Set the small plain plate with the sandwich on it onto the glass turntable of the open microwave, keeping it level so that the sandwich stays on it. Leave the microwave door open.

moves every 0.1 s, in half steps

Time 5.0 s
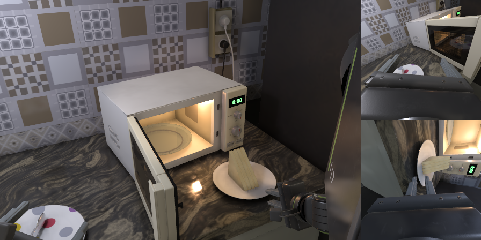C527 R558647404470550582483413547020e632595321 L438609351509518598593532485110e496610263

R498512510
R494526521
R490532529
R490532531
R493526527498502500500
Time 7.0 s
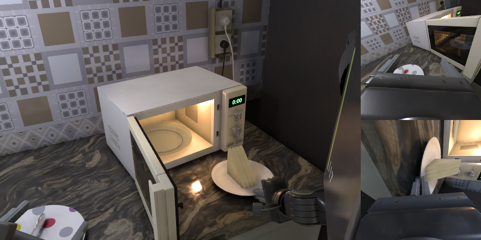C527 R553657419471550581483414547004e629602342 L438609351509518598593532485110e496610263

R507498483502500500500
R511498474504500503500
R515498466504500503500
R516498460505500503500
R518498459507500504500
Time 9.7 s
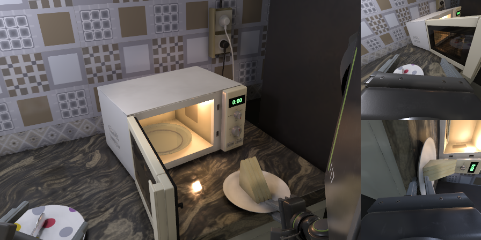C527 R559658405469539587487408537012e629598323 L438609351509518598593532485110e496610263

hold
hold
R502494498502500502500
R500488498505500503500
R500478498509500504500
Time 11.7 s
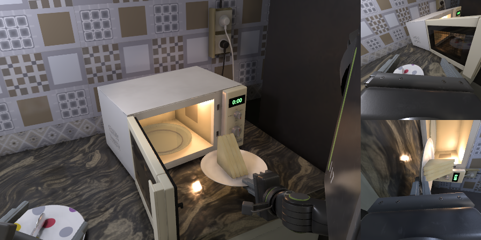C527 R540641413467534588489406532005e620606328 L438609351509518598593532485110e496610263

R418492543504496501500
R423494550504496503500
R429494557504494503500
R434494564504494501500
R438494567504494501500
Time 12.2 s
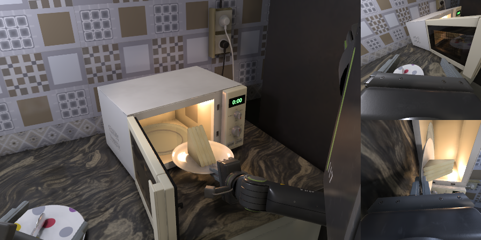C527 R519641428463533587488406531005e606615351 L438609351509518598593532485110e497610263

R441494570
R443494572504496501500
R443492572
R443492572504498503500
R441494572
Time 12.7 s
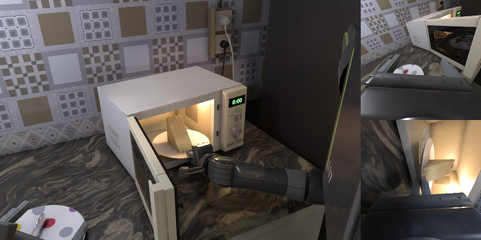C527 R502641449461533586487406530005e592616374 L438609351509518598593532485110e497610263

R441492572502500500500
R444488564498500498500
R452488558495500497500
R462490545496500499500
R471492535500500500500
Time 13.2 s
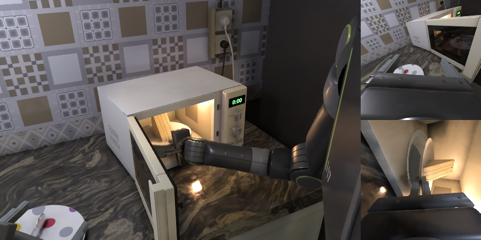C527 R488640467461538584485408535005e576611390 L438609351509518598593532485110e497611263

R482502521
R490510510
R495514503502500502500
R498510500
R501504496
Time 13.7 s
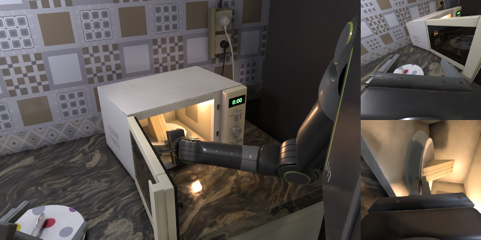C527 R484643471461539584485408536005e570610392 L438609351509518598593532485110e497611263

hold
hold
hold
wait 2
R503492496502500500500
hold
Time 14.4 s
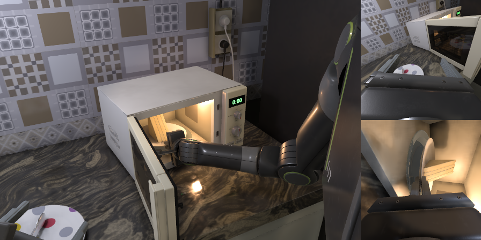C527 R484644471461539584484408536005e570610391 L438609351509518598593532485110e497611263

hold
hold
R501494496500500500512
hold
hold
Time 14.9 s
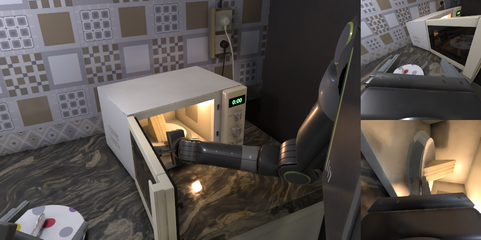C527 R484644471462540583484408537005e570610392 L438609351509518598593532485110e497611263

R502496498
hold
hold
R505498493498500500500
R509498487493500496500
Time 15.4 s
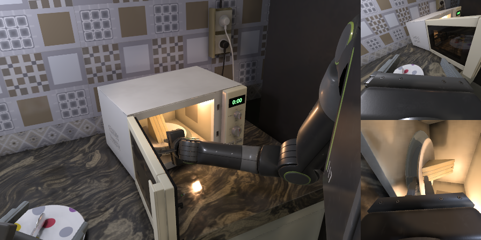C527 R484643471461540583484408536017e571610392 L438609351509518598593532485110e497611263

R513498476487500493500
R515492464487500493500
R520482451489500496500
R526474440493500496500
R531468435496500499523
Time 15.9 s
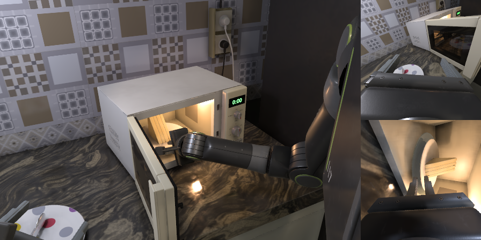C527 R489640460463550579480413545017e577612389 L438609351510518598593532485110e497611263

R532466431
R530468433500500500540
R529472436500500500540
R523478447500500500540
R518484463502502500540
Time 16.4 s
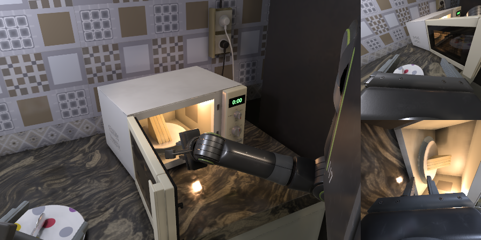C527 R497633444463551578479414546038e587615379 L438609351509518598593532485110e497610263

R510490480502502500532
R504494491
R501498496
hold
hold
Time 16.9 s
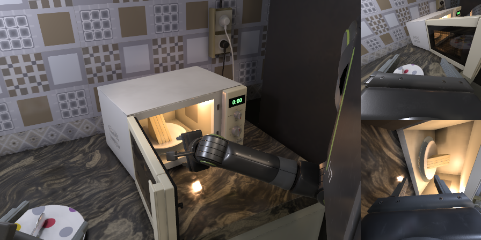C527 R498632441464550579480413546070e587616376 L438609351509518598593532485110e497610263

hold
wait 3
R500500498
hold
hold
R501498496
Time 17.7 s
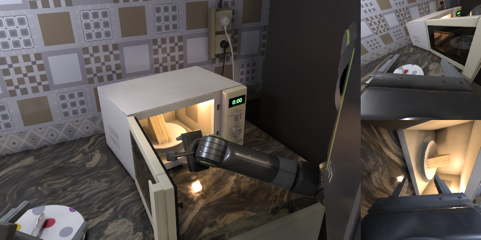C527 R498632441464550579480413546070e587616376 L438609351509518598593532485110e497610263

hold
hold
hold
hold
hold
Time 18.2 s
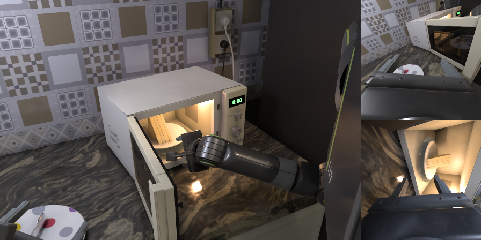C527 R498632441464550579480413546070e587616376 L438609351509518598593532485110e497610263

done
